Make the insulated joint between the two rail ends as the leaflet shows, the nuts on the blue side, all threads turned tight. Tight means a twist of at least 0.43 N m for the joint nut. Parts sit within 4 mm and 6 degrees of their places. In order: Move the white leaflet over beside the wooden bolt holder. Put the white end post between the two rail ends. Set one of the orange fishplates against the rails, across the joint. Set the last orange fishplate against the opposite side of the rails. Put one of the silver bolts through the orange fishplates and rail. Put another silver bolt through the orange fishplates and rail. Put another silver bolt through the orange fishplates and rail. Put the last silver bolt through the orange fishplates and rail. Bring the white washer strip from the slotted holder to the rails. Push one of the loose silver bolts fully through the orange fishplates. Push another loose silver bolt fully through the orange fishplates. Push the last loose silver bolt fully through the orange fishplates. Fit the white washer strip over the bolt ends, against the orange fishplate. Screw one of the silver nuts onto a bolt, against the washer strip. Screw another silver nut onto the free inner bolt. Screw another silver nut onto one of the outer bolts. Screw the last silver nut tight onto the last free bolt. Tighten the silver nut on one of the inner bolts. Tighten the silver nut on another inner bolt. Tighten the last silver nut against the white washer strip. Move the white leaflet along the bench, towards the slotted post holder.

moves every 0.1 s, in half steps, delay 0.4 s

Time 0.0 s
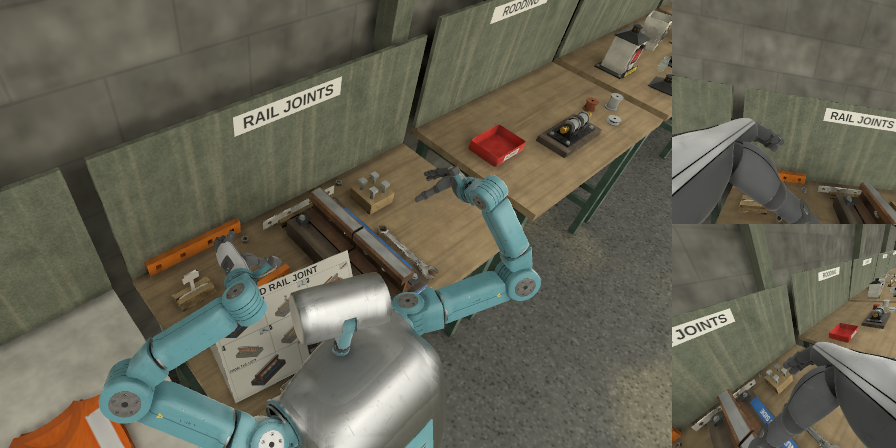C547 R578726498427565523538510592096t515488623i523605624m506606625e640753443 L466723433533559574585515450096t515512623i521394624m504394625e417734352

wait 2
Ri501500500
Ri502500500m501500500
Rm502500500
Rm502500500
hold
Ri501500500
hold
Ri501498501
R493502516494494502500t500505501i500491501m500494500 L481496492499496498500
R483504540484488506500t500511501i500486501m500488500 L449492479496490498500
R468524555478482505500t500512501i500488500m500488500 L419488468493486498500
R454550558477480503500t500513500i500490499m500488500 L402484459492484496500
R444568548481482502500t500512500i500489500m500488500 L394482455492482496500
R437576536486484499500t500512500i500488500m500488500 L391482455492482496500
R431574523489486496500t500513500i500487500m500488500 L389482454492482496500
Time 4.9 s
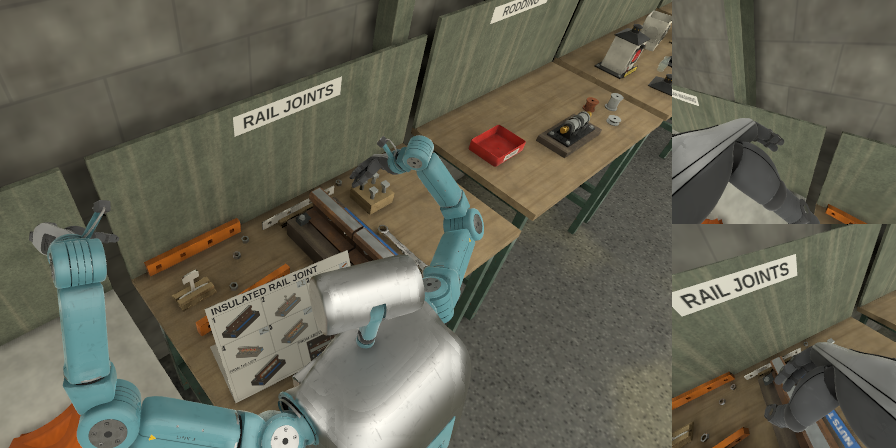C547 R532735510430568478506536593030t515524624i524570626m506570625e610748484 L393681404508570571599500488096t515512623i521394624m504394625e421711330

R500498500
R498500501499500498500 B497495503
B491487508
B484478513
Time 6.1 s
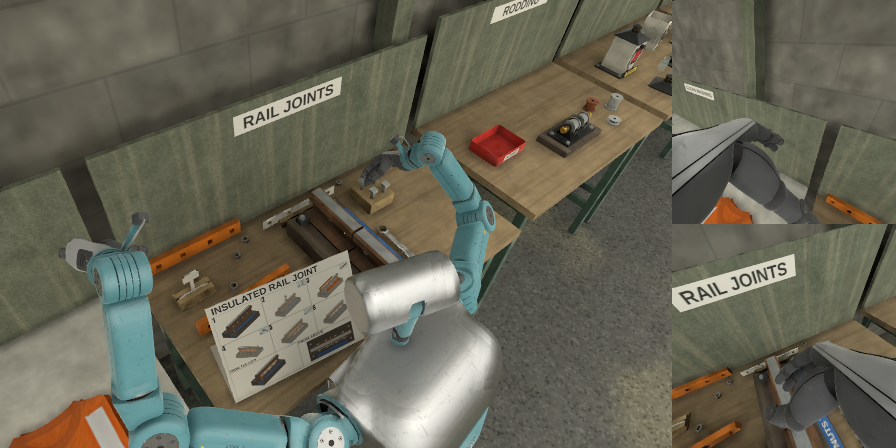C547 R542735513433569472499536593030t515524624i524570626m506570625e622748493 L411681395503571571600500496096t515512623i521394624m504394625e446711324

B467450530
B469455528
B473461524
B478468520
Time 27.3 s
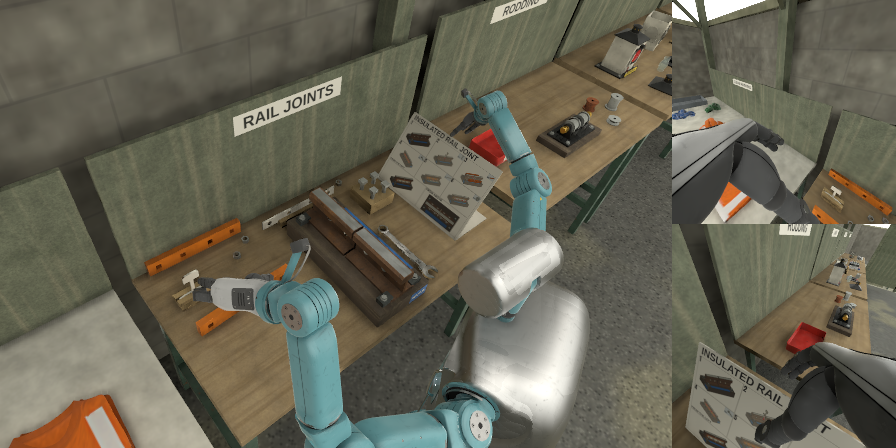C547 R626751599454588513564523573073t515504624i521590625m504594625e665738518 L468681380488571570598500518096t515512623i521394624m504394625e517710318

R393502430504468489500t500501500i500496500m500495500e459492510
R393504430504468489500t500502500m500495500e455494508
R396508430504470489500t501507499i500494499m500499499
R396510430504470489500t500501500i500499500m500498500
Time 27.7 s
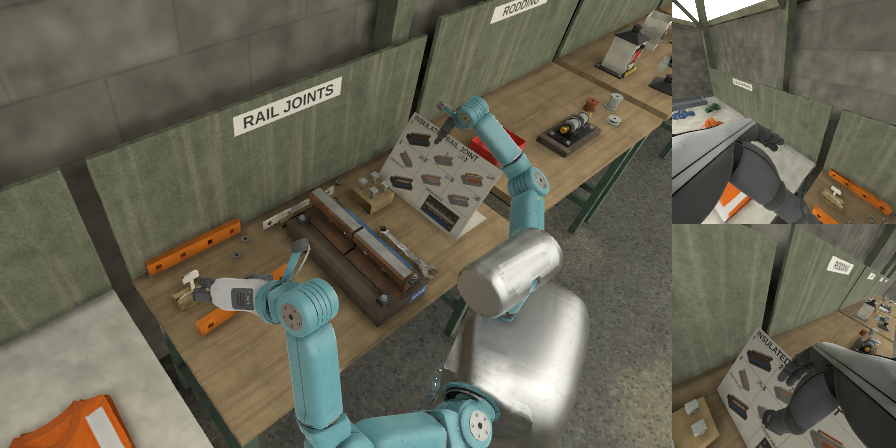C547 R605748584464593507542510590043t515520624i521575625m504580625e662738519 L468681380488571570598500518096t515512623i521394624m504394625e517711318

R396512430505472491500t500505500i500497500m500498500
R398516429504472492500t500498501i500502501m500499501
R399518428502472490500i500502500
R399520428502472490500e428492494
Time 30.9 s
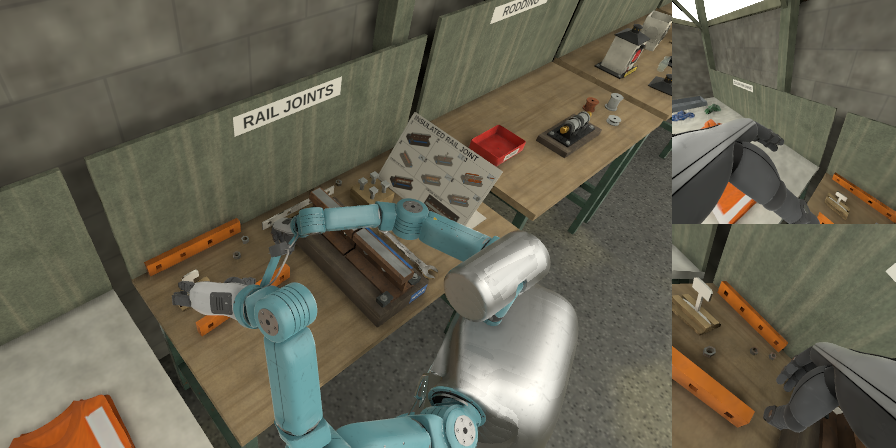C547 R480791492500600500435500576034t515522625i521571625m504571626e571747487 L458681377488571570598500518096t515512623i521394624m504394625e508710316

B544548499
B542547499
B540544499
B537540500
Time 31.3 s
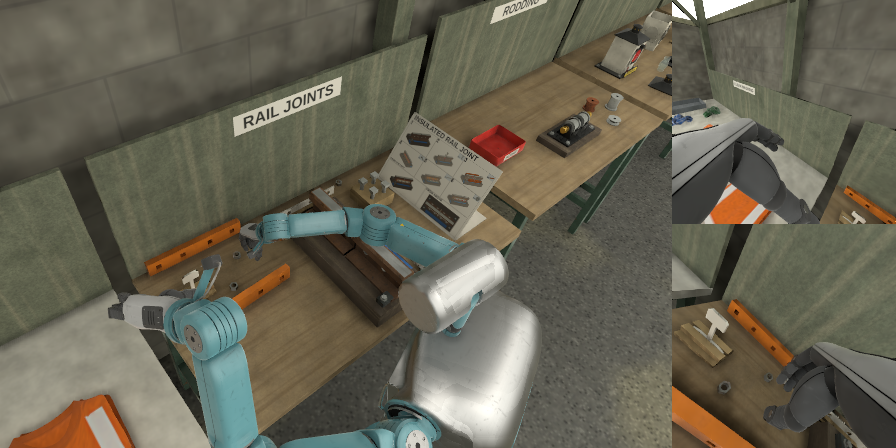C547 R455791484500600500435500576034t515522625i521571625m504571626e547747480 L433681369488571570598500517096t515512623i521394624m504394625e485710309

B532534500
B526528499
B520522499
B512514500
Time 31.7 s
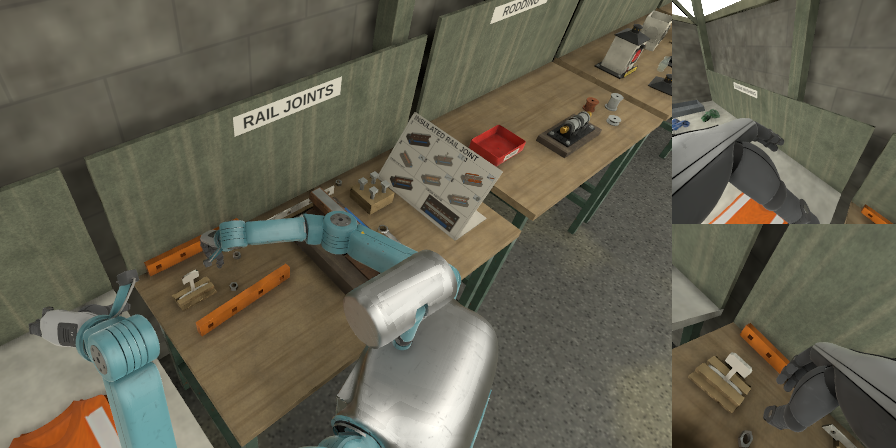C547 R429791476500600500435500576034t515522625i521571625m504571626e521747471 L406681361488571570599500517096t515512623i521394624m504394625e458710300

B505505500
hold
hold
hold
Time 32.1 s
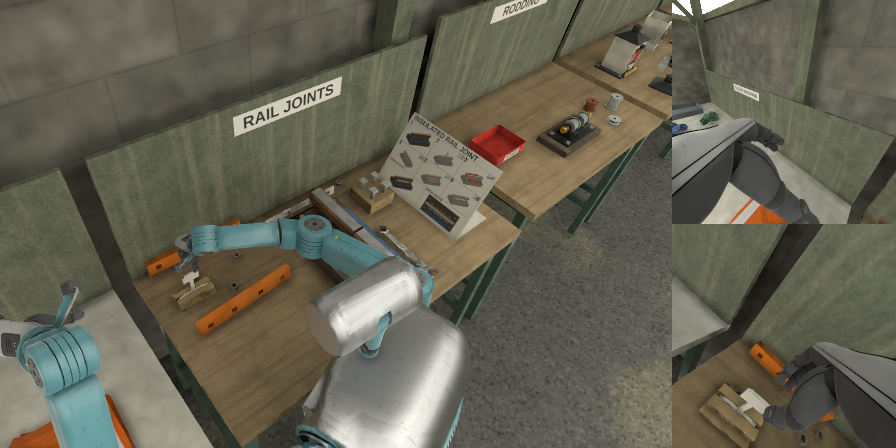C547 R414791472500600500435500576034t515522625i521571625m504571626e504747466 L391681357488571570599500517096t515512623i521394624m504394625e440710295

hold
hold
hold
hold
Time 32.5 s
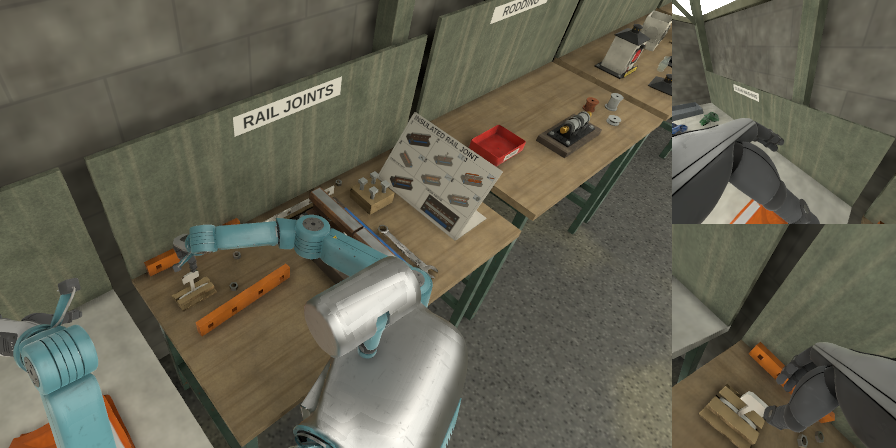C547 R414791472500600500435500576034t515522625i521571625m504571626e502747466 L391681357488571570599500517096t515512623i521394624m504394625e439710295

hold
R497524500
R497544500
R497548500
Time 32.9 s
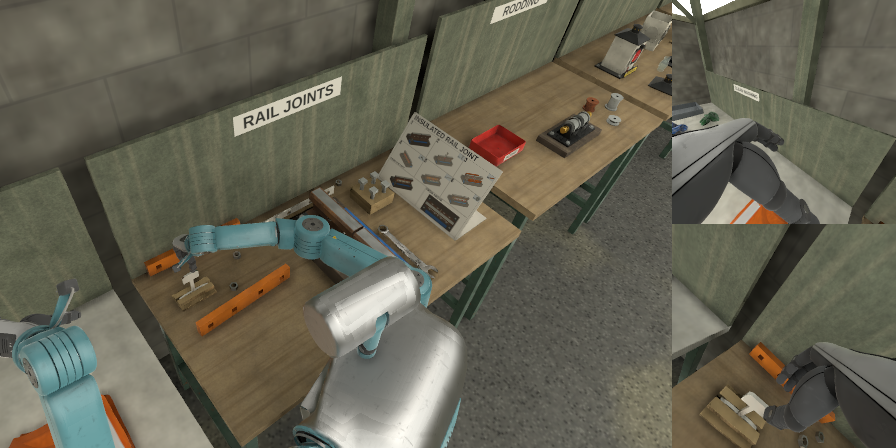C547 R414791472500600500435500576034t515522625i521571625m504571626e502747466 L391681357488571570599500517096t515512623i521394624m504394625e439710295

R497540500
R500532500
R501528502
R501516502
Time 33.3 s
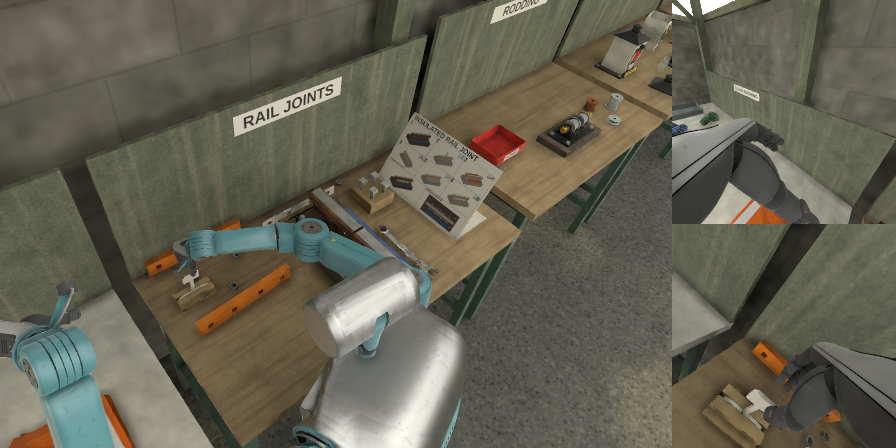C547 R413797472500600500435500576034t515522625i521571625m504571626e502750465 L390681357488571570599500517096t515512623i521394624m504394625e439710295

R500506500
hold
hold
Rt500506500i500496500m500494500
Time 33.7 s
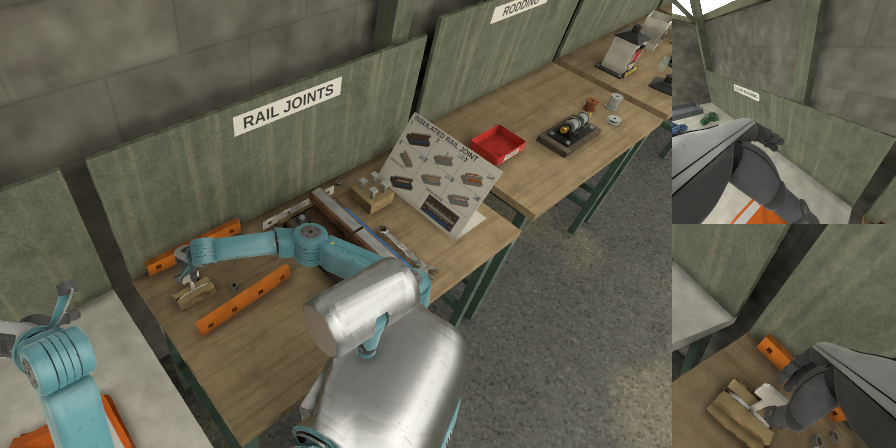C547 R413803472500600500435500576034t515522625i521571625m504571626e502754464 L390681357488571570599500517096t515512623i521394624m504394625e439710295

hold
Rt500506500i500496500m500494500
Rt500505500i500496500m500494500
Rt500505500i500496500m500494500
Rt500505500i500496500m500494500
Rt500505499i500496500m500494499
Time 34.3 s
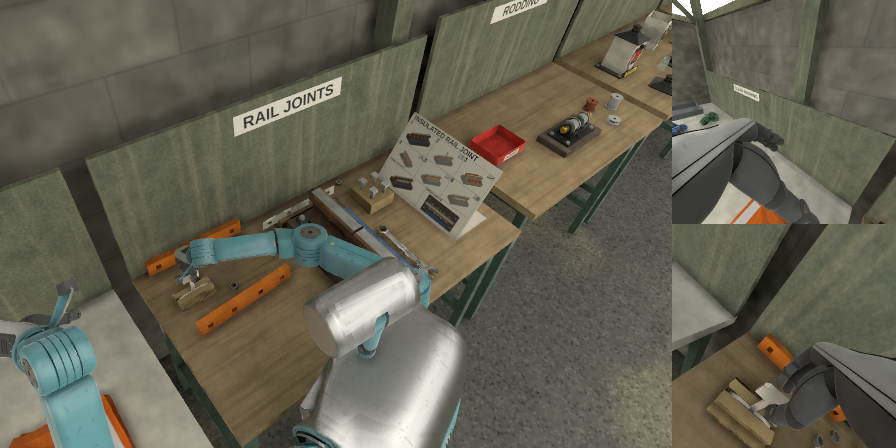C547 R413804472500600500435500576027t515526625i521569625m504567626e502754464 L390681357488571570599500517096t515512623i521394624m504394625e439710295

Rt500505499i500496500m500494499
Rt500505500i500496500m500495500
Ri500495500m500495500
Rt499498500i500495500m500501500
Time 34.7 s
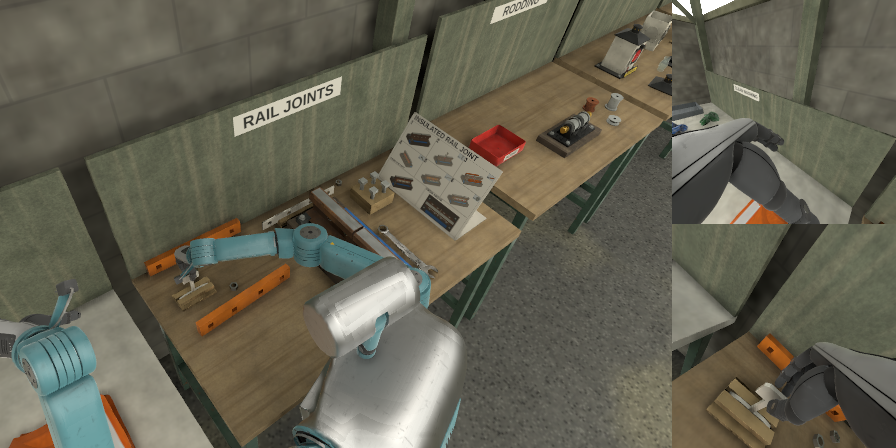C547 R413804472500600500435500576015t516532625i521564625m504560626e502754464 L390681357488571570599500517096t515512623i521394624m504394625e439710295

Ri500495500m500501500
Ri500495500
Rt500499500i500495500
Rt500501500i500498500m500499500
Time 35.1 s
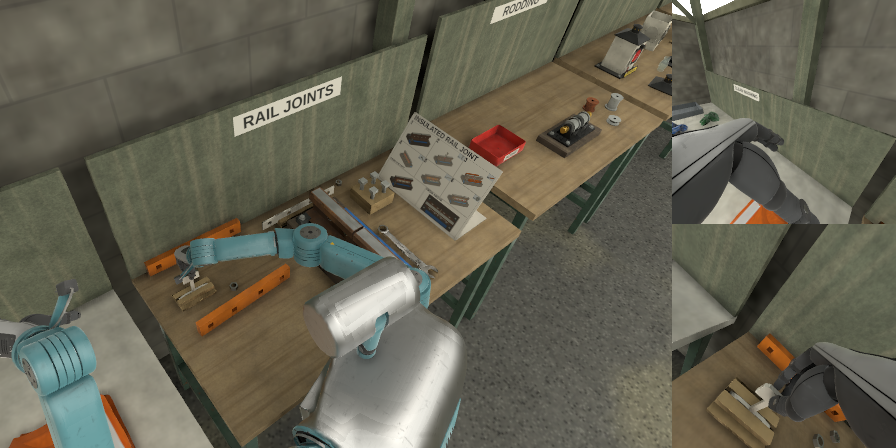C547 R413804472500600500435500576006t516536625i521559625m504555626e502754464 L390681357488571570599500517096t515512623i521394624m504394625e439710295

Rt501509498i499496498m500497499
Rt502516495i499493496m500494497
Rt502519493i499490495m500494497
Rt502516494i499489495
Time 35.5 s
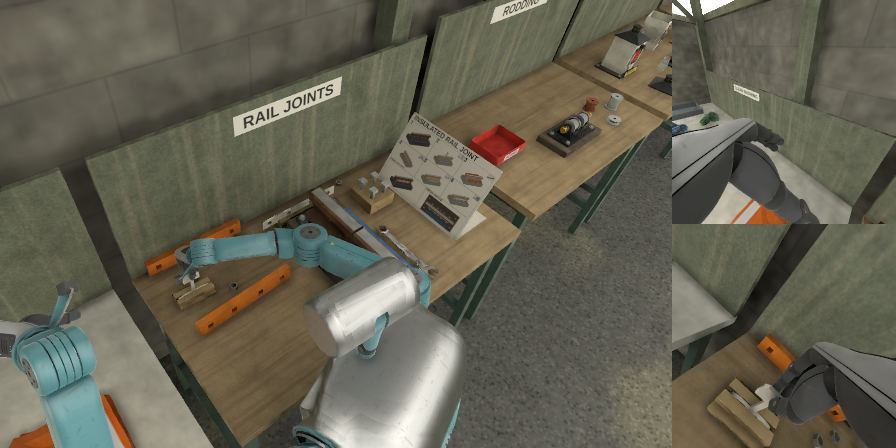C547 R413804472500600500435500576006t515534624i521554626m504556626e502754464 L390681357488571570599500517096t515512623i521394624m504394625e439710295

Rt501516494i499488495m501494497
hold
hold
R500482500
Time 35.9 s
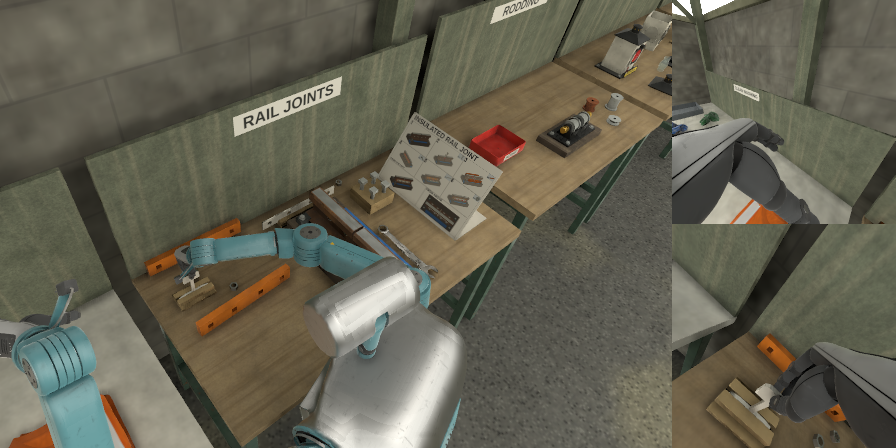C547 R413804472500600500435500576001t515537624i521553625m504554625e502754464 L390681357488571570599500517096t515512623i521394624m504394625e439710295

R500464500
R500454500
R503454500
R510450502
R515444506500498500500e512468521
R528438508500496500500
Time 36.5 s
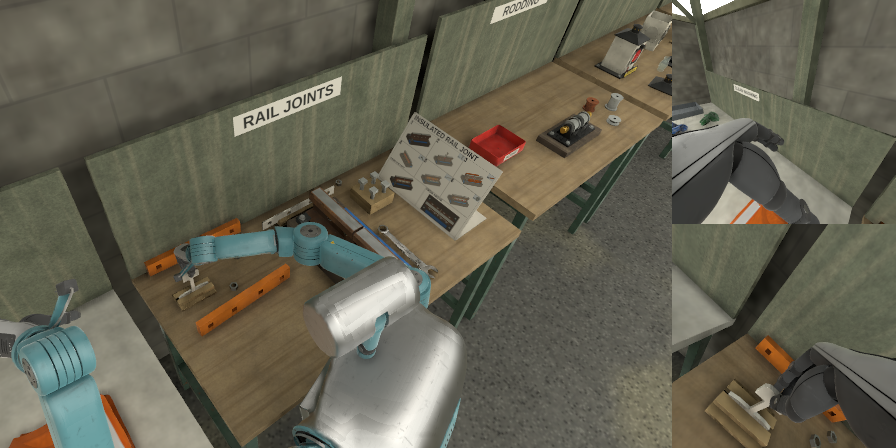C547 R413800472500600500435500576001t515537624i521553625m504553625e502752465 L390681357488571570599500517096t515512623i521394624m504394625e439710295

R544432513500494500500
R562428516500492500500
R576426520499492498500
R587430524499490498500
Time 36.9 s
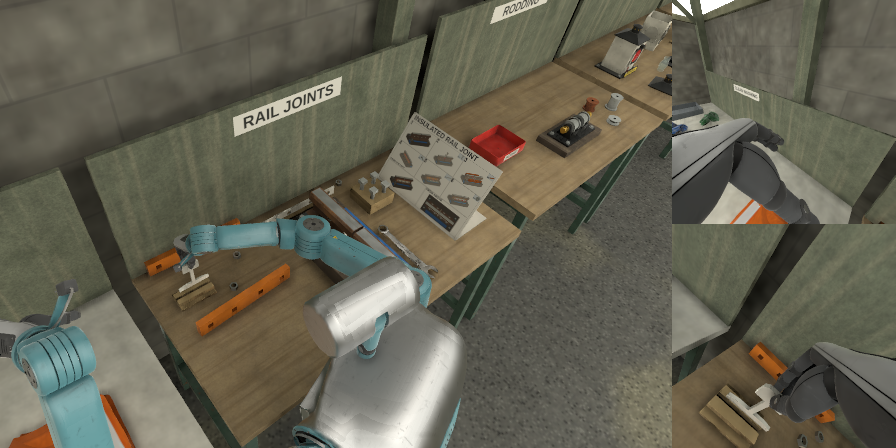C547 R415789472500600500435500576001t515537624i521553625m504553625e503747467 L390681357488571570599500517096t515512623i521394624m504394625e439711295

R594438526499488498500
R598446528499488498500e584480555
R597452527499490498500e585480547
R580464522499492498500
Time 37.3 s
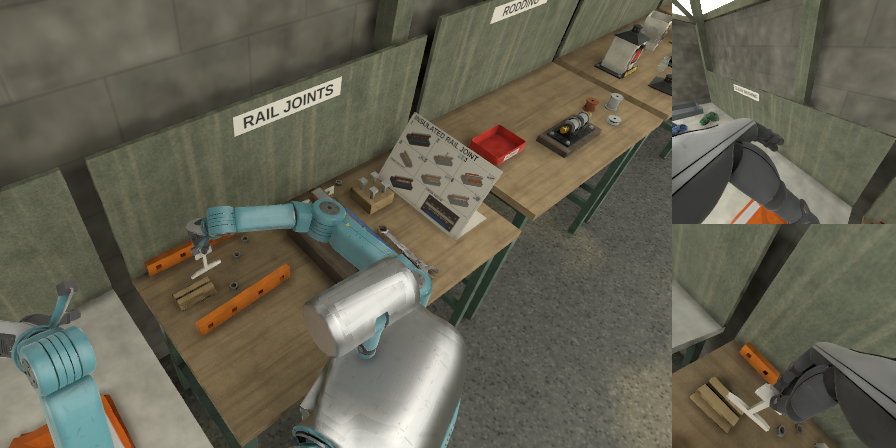C547 R427774475500600500431499572001t515537624i521553625m504553625e513742478 L390681357488571570599500517096t515512623i521394624m504394625e439711295

R560476516499494498500
R530490509499496498500
hold
R500500500
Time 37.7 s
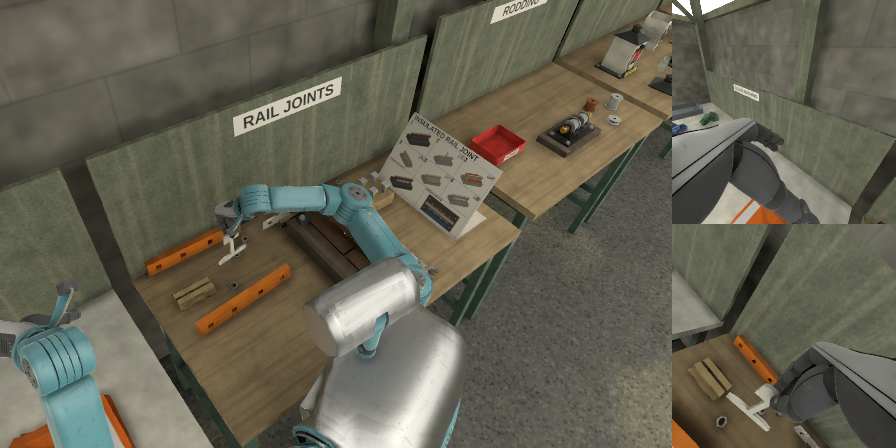C547 R447762481499600500425499566001t515537624i521553625m504553625e531738490 L390681357488571570599500517096t515512623i521394624m504394625e439710295

hold
B500500499
B502499491
B505499475
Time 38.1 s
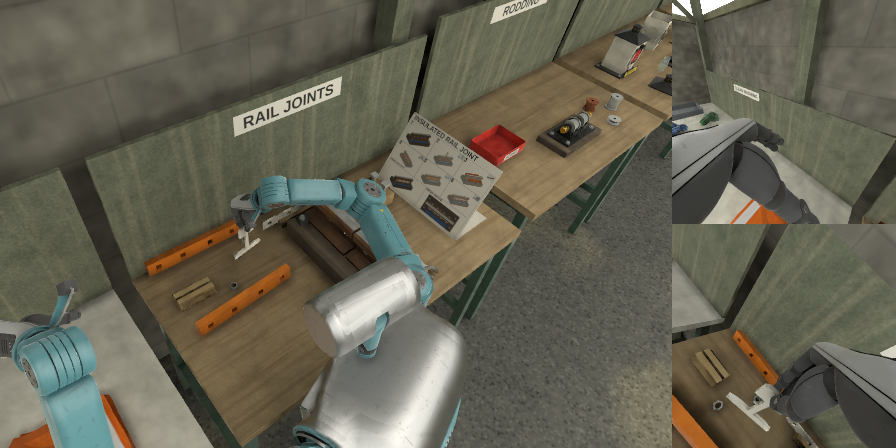C547 R455759483500600500423500564001t515537624i521553625m504553625e538737493 L390681357488571570599500517096t515512623i521394624m504394625e439710295

B509499459
B511498446
B513497438
B514497436
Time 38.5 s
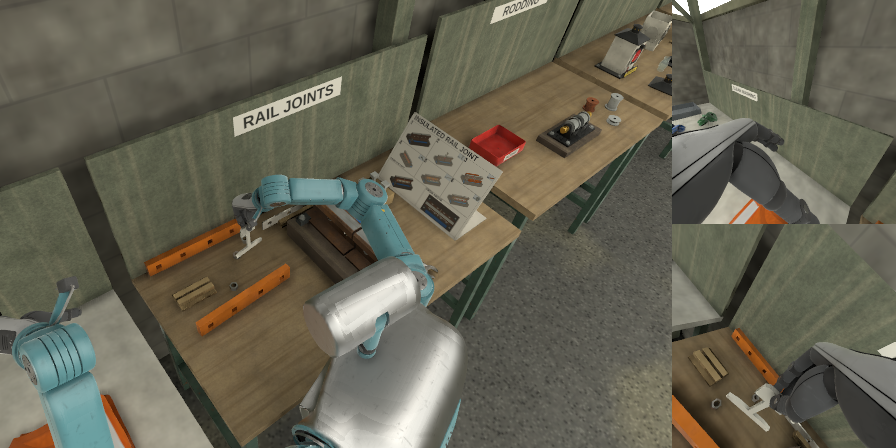C547 R457759485500600500424500566001t515537624i521553625m504553625e539737493 L390681360490571570599500515096t515512623i521394624m504394625e438710296

B513497439
B511498447
R500498497i499490495 B508499459
B505499475
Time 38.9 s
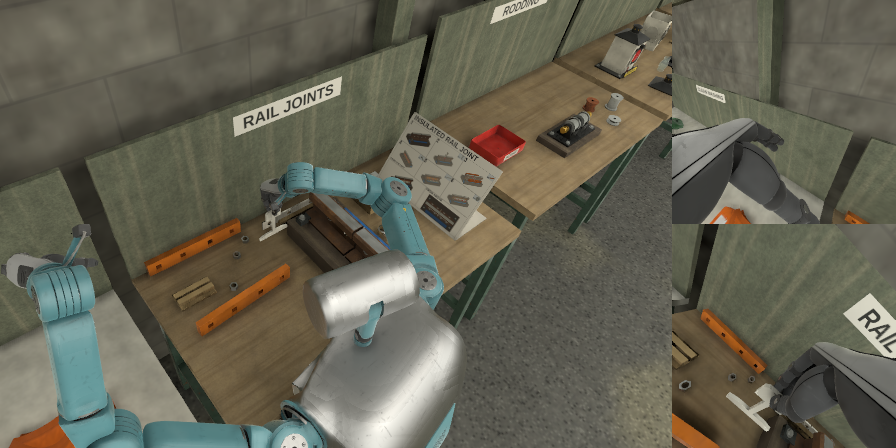C547 R476759503500600500437500578001t515537624i521553625m504553625e557737496 L389681392502571571600500498096t515512623i521394624m504394625e426710318

R500498497502500499500
hold
hold
hold
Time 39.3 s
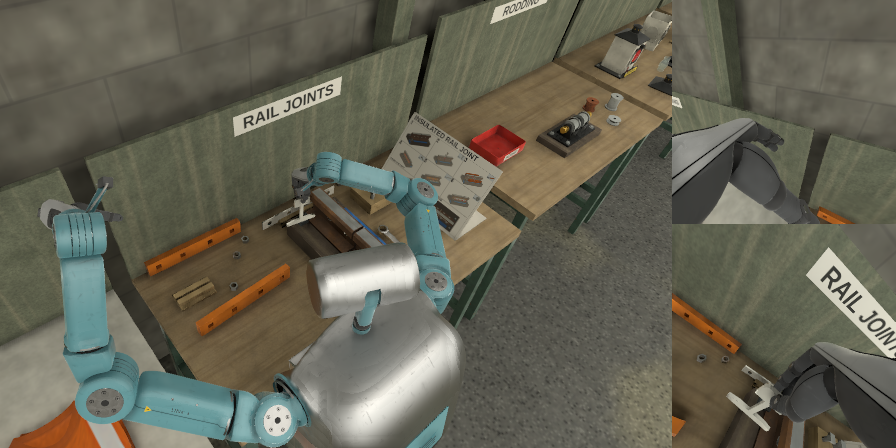C547 R495759515500600499449500586001t515537624i521553625m504553625e575737497 L392681419512571569599500483096t515512623i521394624m504394625e417710342

hold
hold
hold
R529492497500496500500
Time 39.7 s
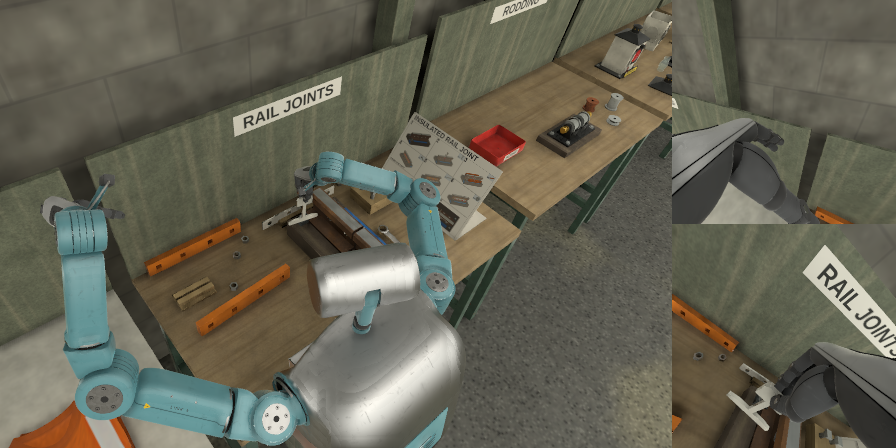C547 R496759515500600500449500586001t515538624i520553624m504553625e577737497 L392681419512571570598500483096t515512623i521394624m504394625e416710344

R560482495500494500500
R589478495500492500500
R600478493500490500500
R607484492500488500500
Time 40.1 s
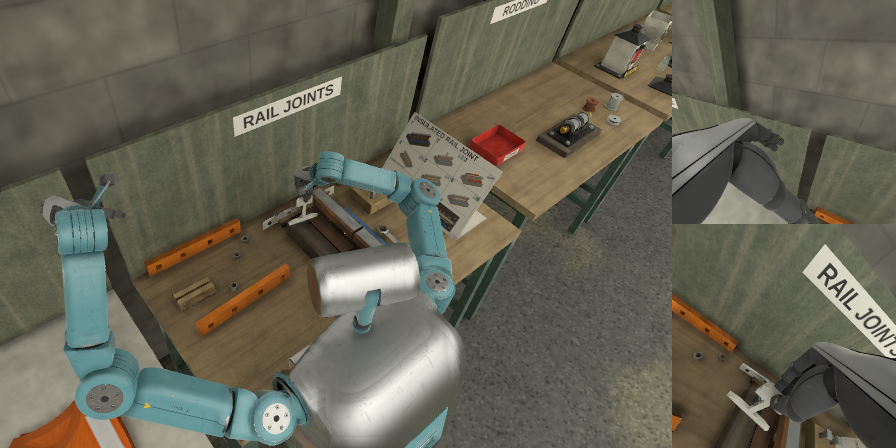C547 R496759515500600500449500586001t515538624i520553624m504553625e577737497 L392681419513571570598500483096t515512623i521394624m504394625e416710344

R607490492499488498500
R607500492499488498500
R599510491497490500500
R575524493499492498500
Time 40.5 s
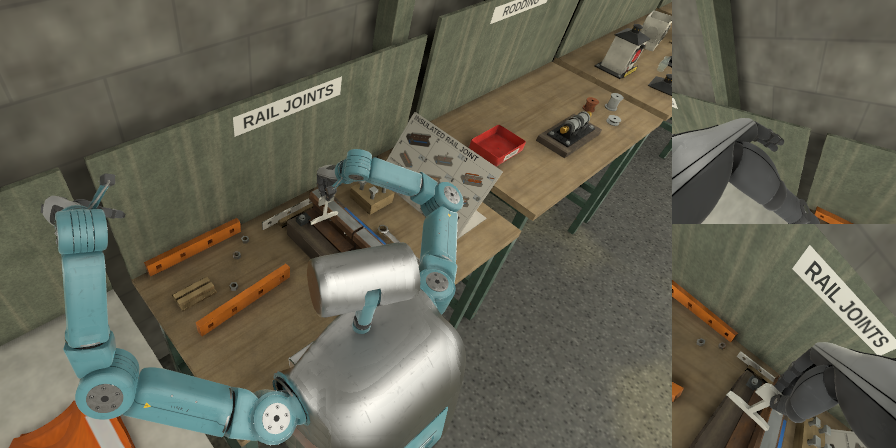C547 R515755514500600501444499583001t515538624i520553624m504553625e593737495 L392681419513571570598500482096t515512623i521394624m504394625e416710344

R546530496
R520520499500498500500
hold
hold
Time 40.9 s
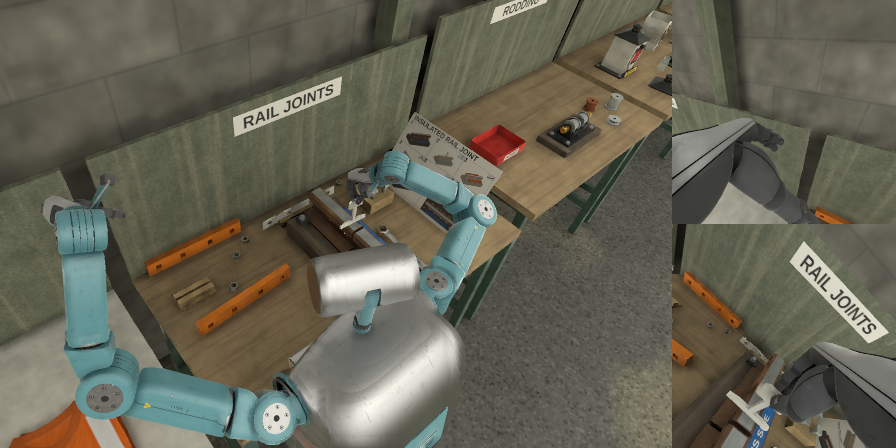C547 R537756512500600500437500578001t515538624i520553624m504553625e616739487 L392681419513571570598500482096t515512623i521394624m504394625e416710345

hold
R500502500
R499508498502498499500
R497512500
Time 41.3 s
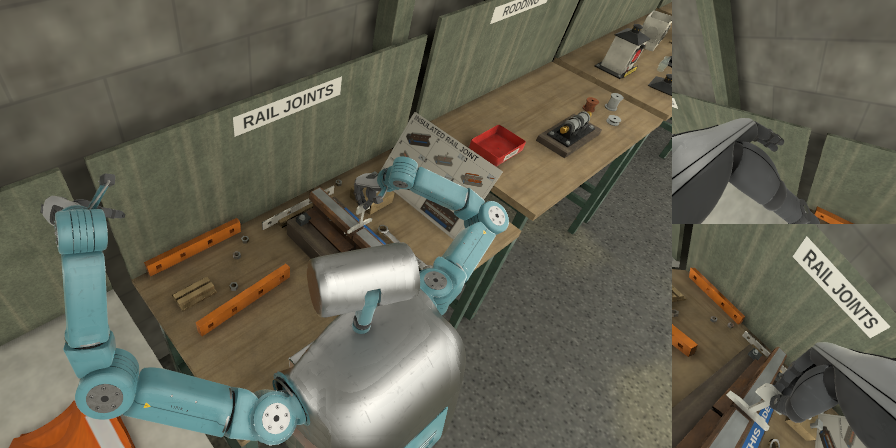C547 R541759511500600500436500577001t515538624i520553624m504553625e623740482 L392681419513571570598500483096t515512623i521394624m504394625e416710344

R497512500502498499500t501516494i500490496
R499510498
R499512498
R500512500
R500512500
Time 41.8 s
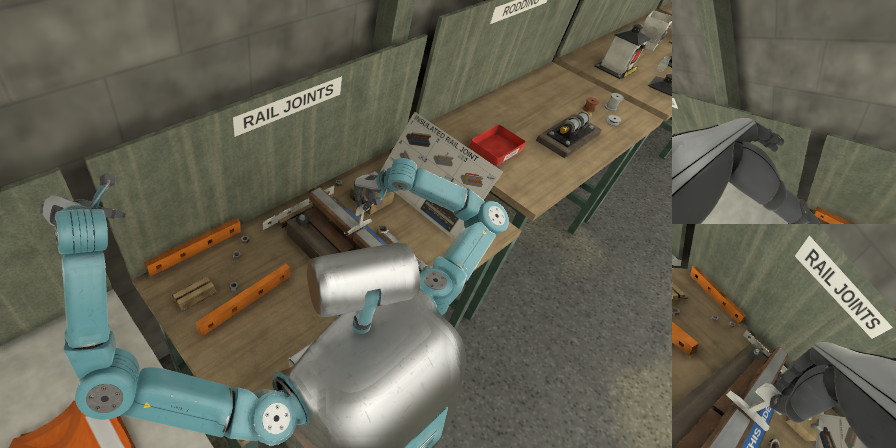C547 R541760511501600501435500576001t515538624i520553624m504553625e623740482 L392681419513571570598500483096t515512623i521394624m504394625e416710344

R500510500
R500500500
hold
hold
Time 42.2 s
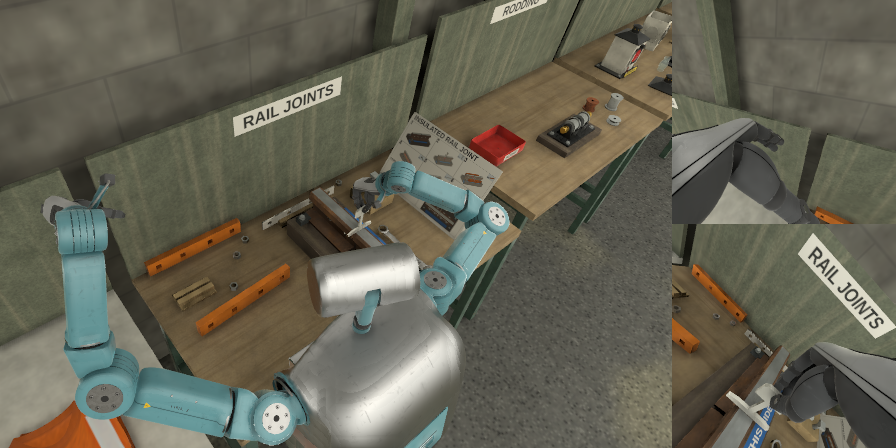C547 R540763511501600501435499576001t515538624i521553625m504553625e624740481 L392681419513571570598500483096t515512623i521394624m504394625e416710344

hold
hold
hold
R500494500
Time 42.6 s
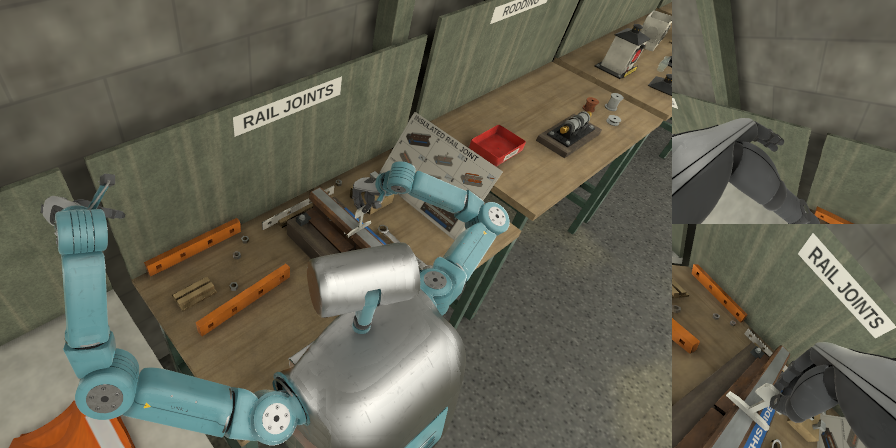C547 R540763511501600501435500576001t515538623i521553625m504554625e624740481 L392681419513571570598500483096t515512623i521394624m504394625e416710344

R500490500
R500486500
R500488500
R500492500
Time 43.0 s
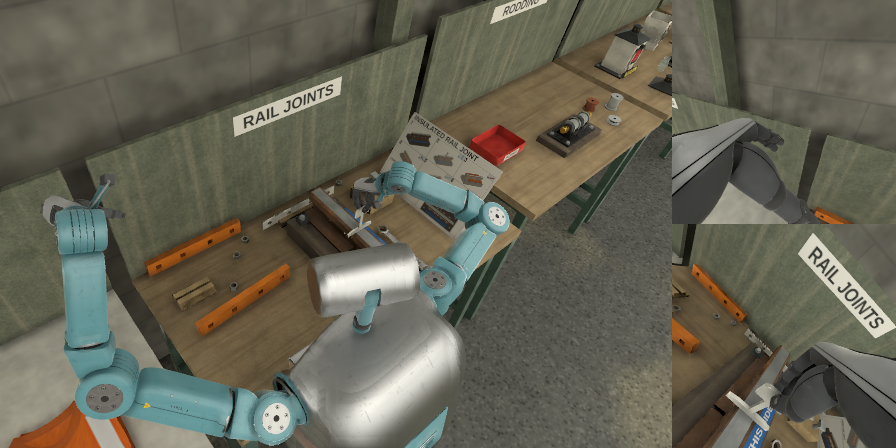C547 R540763511501600501435500576001t515538623i521553625m504554625e624740481 L392681419513571570598500483096t515512623i521394624m504394625e416710344

hold
hold
hold
R500502500502500499500i499491497
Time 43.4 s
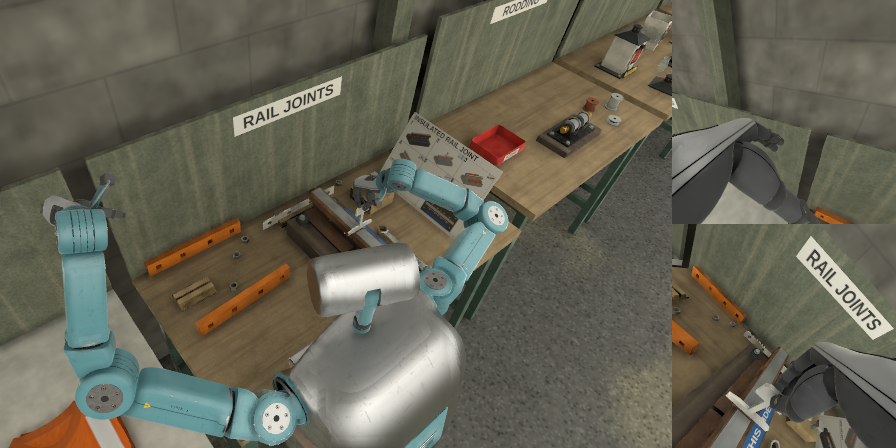C547 R540760511501600501435500576001t515538623i521553625m504554625e623740482 L392681419513571570598500483096t515512623i521394624m504394625e416710344

R498508501503500500500
R498512501503502500500
R501512502
R501512502
R500512500
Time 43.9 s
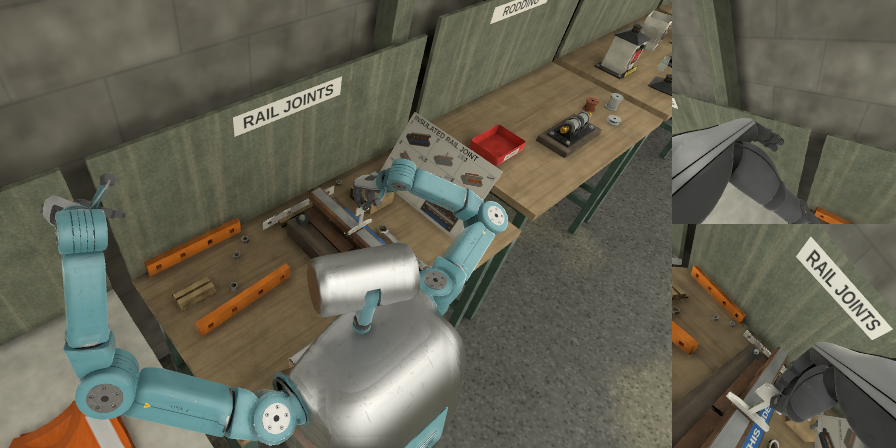C547 R540760511501600502435499576001t515538623i521554625m504554625e623740482 L392681419513571570598500483096t515512623i521394624m504394625e416710345

R500500500
hold
hold
hold
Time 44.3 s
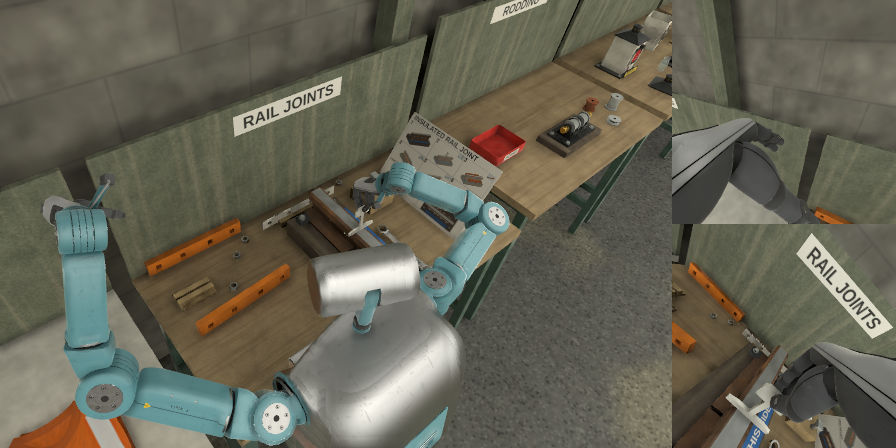C547 R540763512501600503435498576001t515538623i521554625m504554625e624740481 L392681419513571570598500483096t515512623i521394624m504394625e416710345

hold
hold
R499500498
R499494498
R500490500
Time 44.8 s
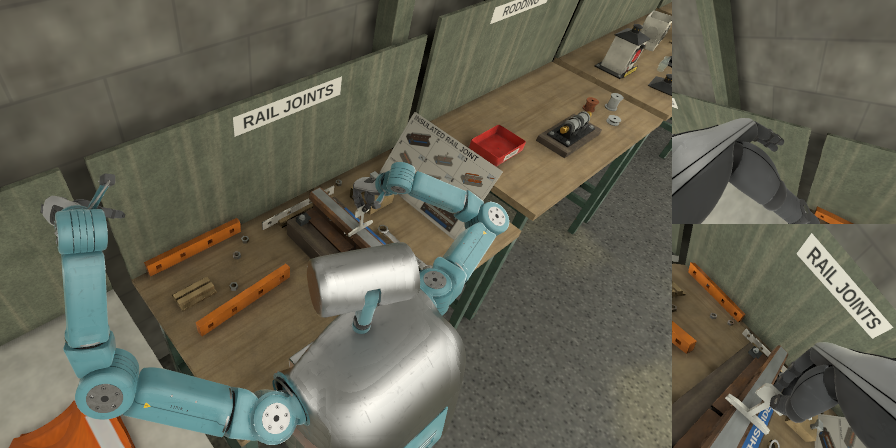C547 R540763512501600503435498576001t515538623i521554625m504554625e623740481 L392681419513571570598500483096t515512623i521394624m504394625e416710344

R500488500i500490496
R500488500
R500490500
hold
hold
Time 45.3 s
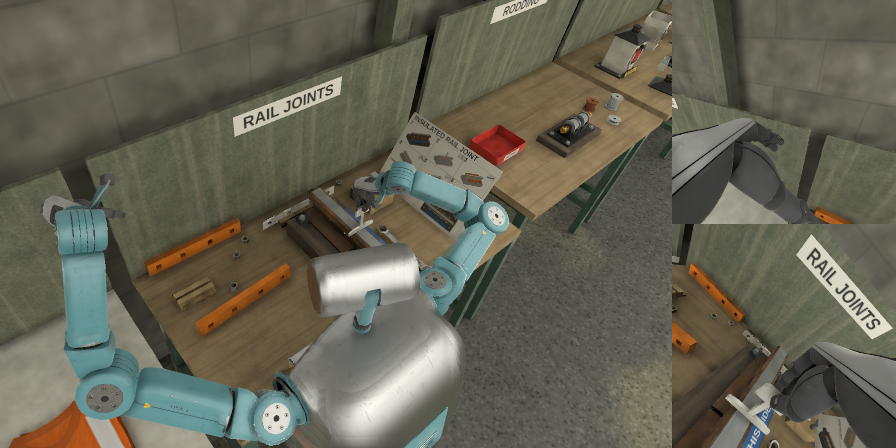C547 R540762512501600503435498576001t515538623i521554625m504554625e623740482 L392681419513571570598500483096t515512623i521394624m504394625e416710344

hold
R500504500500500503500
R503508500501502507500
R504510499502502509500
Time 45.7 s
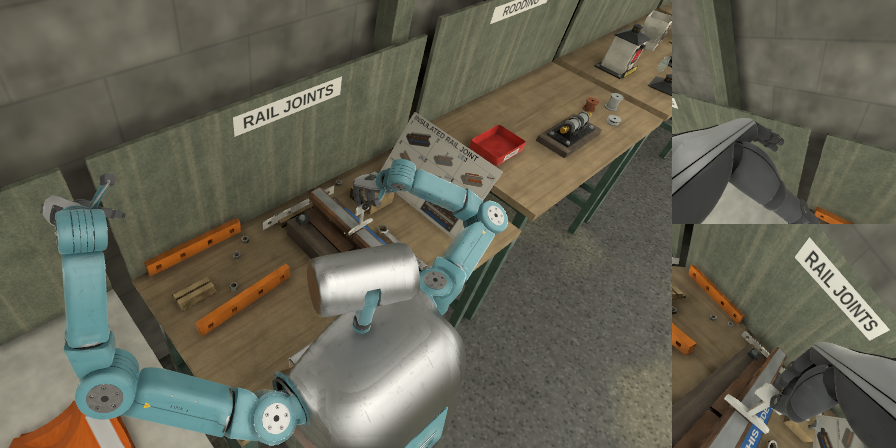C547 R540760511501600503435498576001t515538623i522553625m504554625e623740482 L392681419513571570598500483096t515512623i521394624m504394625e416710344

R503512497
R502512499501500502500
R500512500
R500512500
R500500500
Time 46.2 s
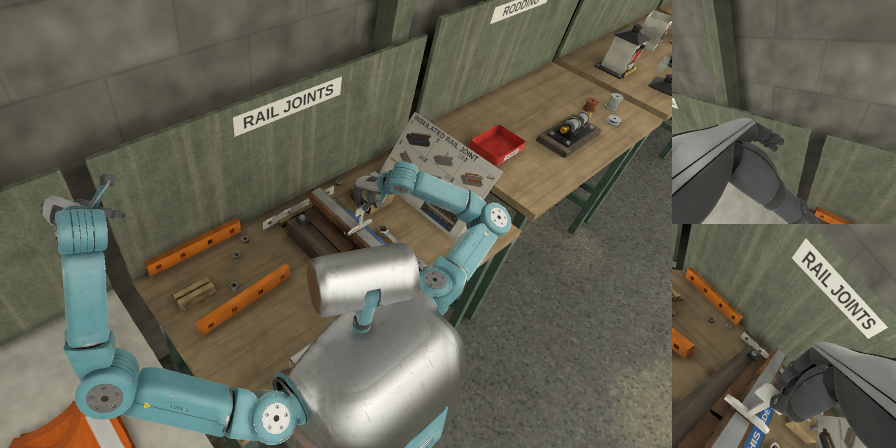C547 R540761511497600504436495577001t515538623i522553625m504554625e625740480 L392681419513571570598500483096t515512623i521394624m504394625e416710345

hold
hold
hold
hold
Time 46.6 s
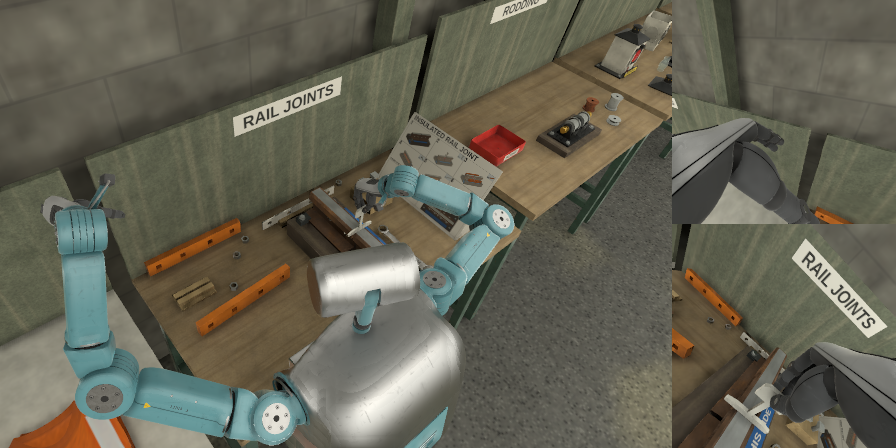C547 R541763511496600505436494577001t515538623i522553625m504554625e626740479 L392681419513571570598500483096t515512623i521394624m504394625e416710344

hold
R500494500
R499490498
R500486500
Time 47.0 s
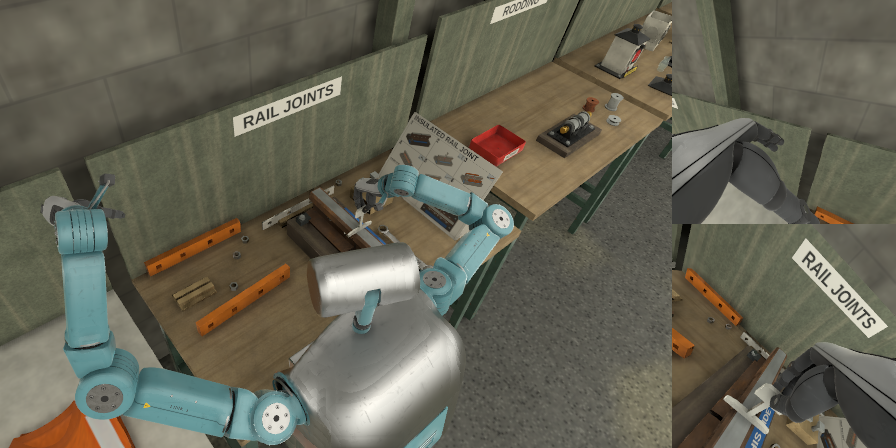C547 R541763511497600504436494577001t515538623i522553625m504554625e626740479 L392681419513571570598500483096t515512623i521394624m504394625e416710344

R500488500
R500492500
hold
hold
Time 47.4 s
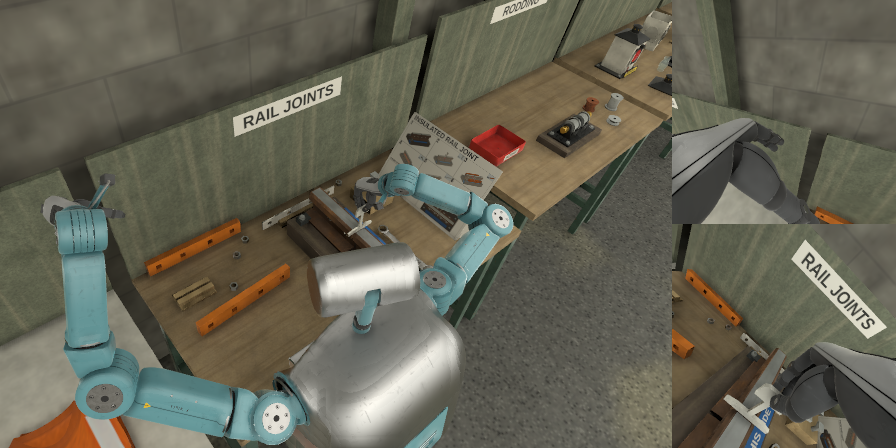C547 R540762511497600504436495577001t515538623i522553625m504554625e626740479 L392681419513571570598500483096t515512623i521394624m504394625e416710344

hold
R498502501
R497506503501502502500
R497510503
R498512501t502515494m500493496
R500512500
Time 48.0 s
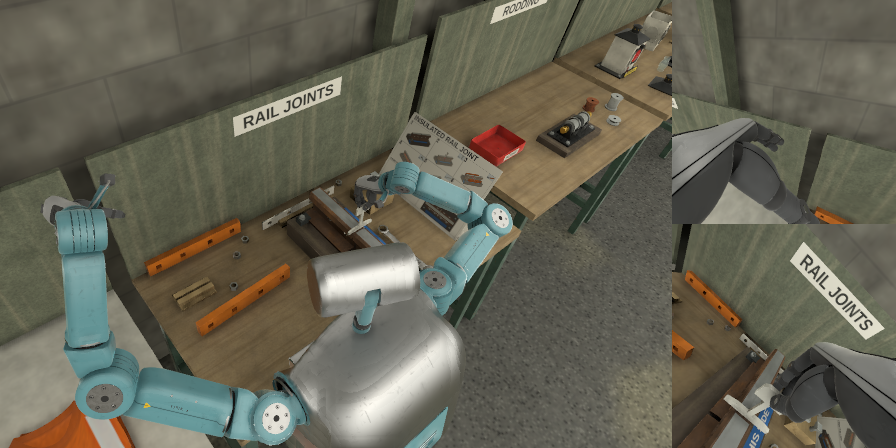C547 R541760511496600504436494577001t515538623i522553625m504554625e625740480 L392681419513571570598500483096t515512623i521394624m504394625e416710345

R500512500
R500512500
hold
hold
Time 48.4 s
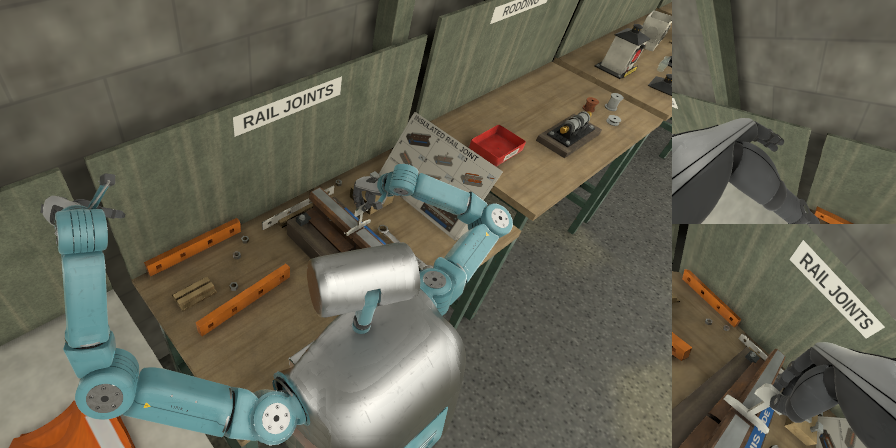C547 R540762512496600505437494577001t515538623i522553625m504554625e626740480 L392681419513571570598500483096t515512623i521394624m504394625e416710345

hold
R500520500
R502538499
R502546499
